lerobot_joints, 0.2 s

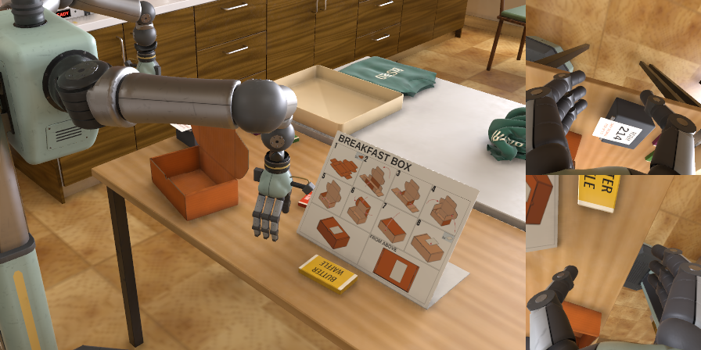R joints 105 62 -124 114 -68 -2 -69, 444 -351 139, -1 0 -100, -89 -46 1, 100, tips 0 -60 145, 23 58 147, 0 58 147, -23 58 147. L joints 99 54 -124 70 -66 15 -54, 565 495 131, -1 -1 -100, 95 32 -1, 75, tips 0 47 145, 23 -45 146, 0 -46 146, -23 -46 147. Torso joints 792. Base. Camera -354 -1330 1011, 53 68 -51, 79 -61 0
{"right_j1.pos": 105.0, "right_j2.pos": 62.2, "right_j3.pos": -124.5, "right_j4.pos": 113.6, "right_j5.pos": -68.1, "right_j6.pos": -1.7, "right_j7.pos": -68.7, "right_grip.pos": 80, "right_thumb_x.pos": 0.0, "right_thumb_y.pos": -60.2, "right_thumb_z.pos": 145.1, "right_index_x.pos": 23.0, "right_index_y.pos": 58.1, "right_index_z.pos": 146.6, "right_middle_x.pos": 0.0, "right_middle_y.pos": 57.9, "right_middle_z.pos": 147.0, "right_ring_x.pos": -23.0, "right_ring_y.pos": 57.9, "right_ring_z.pos": 146.9, "left_j1.pos": 98.9, "left_j2.pos": 53.7, "left_j3.pos": -124.2, "left_j4.pos": 69.9, "left_j5.pos": -66.2, "left_j6.pos": 14.6, "left_j7.pos": -53.7, "left_grip.pos": 60, "left_thumb_x.pos": 0.0, "left_thumb_y.pos": 47.3, "left_thumb_z.pos": 145.0, "left_index_x.pos": 23.0, "left_index_y.pos": -45.3, "left_index_z.pos": 146.2, "left_middle_x.pos": 0.0, "left_middle_y.pos": -45.8, "left_middle_z.pos": 146.5, "left_ring_x.pos": -23.0, "left_ring_y.pos": -45.6, "left_ring_z.pos": 146.7, "t1.pos": 791.9, "forward.pos": 0.0, "left.pos": 0.0, "turn_left.pos": 0.0}

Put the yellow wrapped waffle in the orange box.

{"right_j1.pos": 105.1, "right_j2.pos": 62.5, "right_j3.pos": -124.5, "right_j4.pos": 113.9, "right_j5.pos": -68.1, "right_j6.pos": -1.8, "right_j7.pos": -68.8, "right_grip.pos": 80, "right_thumb_x.pos": 0.0, "right_thumb_y.pos": -60.6, "right_thumb_z.pos": 145.1, "right_index_x.pos": 23.0, "right_index_y.pos": 57.6, "right_index_z.pos": 146.5, "right_middle_x.pos": 0.0, "right_middle_y.pos": 57.5, "right_middle_z.pos": 146.9, "right_ring_x.pos": -23.0, "right_ring_y.pos": 58.3, "right_ring_z.pos": 146.9, "left_j1.pos": 99.1, "left_j2.pos": 54.0, "left_j3.pos": -124.2, "left_j4.pos": 70.3, "left_j5.pos": -66.3, "left_j6.pos": 14.4, "left_j7.pos": -53.6, "left_grip.pos": 60, "left_thumb_x.pos": 0.0, "left_thumb_y.pos": 47.8, "left_thumb_z.pos": 145.0, "left_index_x.pos": 23.0, "left_index_y.pos": -45.6, "left_index_z.pos": 146.2, "left_middle_x.pos": 0.0, "left_middle_y.pos": -45.4, "left_middle_z.pos": 146.5, "left_ring_x.pos": -23.0, "left_ring_y.pos": -45.4, "left_ring_z.pos": 146.7, "t1.pos": 791.9, "forward.pos": 43.8, "left.pos": 7.6, "turn_left.pos": -4.2}
